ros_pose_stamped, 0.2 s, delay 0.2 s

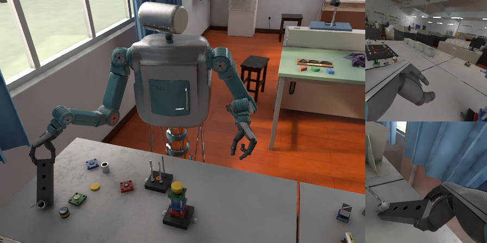R 507 -493 953, 32 7 -95, 22 -98 0, 54, tips 15 13 124, 21 82 126, 4 82 125. L 454 331 1019, 64 -45 -62, -58 -82 0, 11, tips 15 -28 124, 15 -66 125, 6 -44 74. Base. Camera 1362 271 1770, -82 -14 -55, -15 99 -4
right_pose: {position: {x: 0.5066, y: -0.4927, z: 0.9535}, orientation: {x: -0.980, y: -0.110, z: -0.165, w: 0.018}}
right_gripper: {position: 0.0535}
right_thumb: {thumb_x: 0.0149, thumb_y: 0.0132, thumb_z: 0.1242}
right_index: {index_x: 0.0207, index_y: 0.0815, index_z: 0.1256}
right_middle: {middle_x: 0.0043, middle_y: 0.0820, middle_z: 0.1253}
left_pose: {position: {x: 0.4537, y: 0.3313, z: 1.0193}, orientation: {x: 0.857, y: -0.272, z: 0.418, w: 0.133}}
left_gripper: {position: 0.0115}
left_thumb: {thumb_x: 0.0154, thumb_y: -0.0284, thumb_z: 0.1238}
left_index: {index_x: 0.0148, index_y: -0.0662, index_z: 0.1250}
left_middle: {middle_x: 0.0062, middle_y: -0.0436, middle_z: 0.0739}
base: {forward: 0.0000, left: 0.0000, turn_left: 0.000}

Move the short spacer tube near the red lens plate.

right_pose: {position: {x: 0.4933, y: -0.4953, z: 0.9419}, orientation: {x: -0.974, y: -0.109, z: -0.198, w: 0.023}}
right_gripper: {position: 0.0389}
right_thumb: {thumb_x: 0.0179, thumb_y: 0.0522, thumb_z: 0.1133}
right_index: {index_x: 0.0202, index_y: 0.0558, index_z: 0.1205}
right_middle: {middle_x: 0.0039, middle_y: 0.0680, middle_z: 0.1224}
left_pose: {position: {x: 0.4538, y: 0.3316, z: 1.0193}, orientation: {x: 0.857, y: -0.272, z: 0.418, w: 0.133}}
left_gripper: {position: 0.0119}
left_thumb: {thumb_x: 0.0152, thumb_y: -0.0283, thumb_z: 0.1238}
left_index: {index_x: 0.0146, index_y: -0.0658, index_z: 0.1249}
left_middle: {middle_x: 0.0066, middle_y: -0.0437, middle_z: 0.0736}
base: {forward: -0.0002, left: 0.0000, turn_left: 0.000}
